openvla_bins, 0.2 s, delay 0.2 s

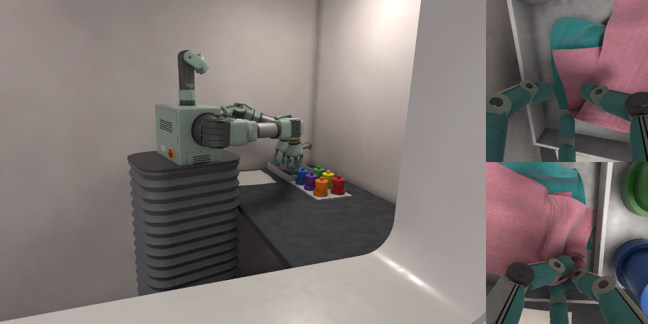R 276 47 1753, 11 94 33, -20 35 -92, 5, tips 0 -1 144, -13 8 141, -15 -3 139. L 229 4 1947, -1 86 51, 70 37 -61, 34, tips 0 25 147, 22 -13 147, -22 -13 147. Base. Camera 1396, 1 -97 -24

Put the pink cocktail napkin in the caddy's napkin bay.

128 128 128 128 128 128 26 128 128 128 128 128 128 128 128 128 125 123 126 126 127 131 61 128 128 128 128 128 128 128 128 128 128 128 128
